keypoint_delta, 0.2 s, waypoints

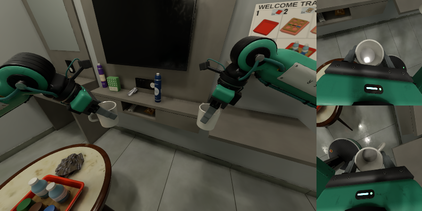R 181 229 313, -20 97 14, 57 0 82, 70. L -184 225 324, 48 77 42, 66 0 -75, 70. Base. Head 0 32. Camera 1185, 0 53 85, 100 0 0

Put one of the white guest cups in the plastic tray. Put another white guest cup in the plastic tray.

R503500500504500509493500492 L503499500492501508505500493 B494511515
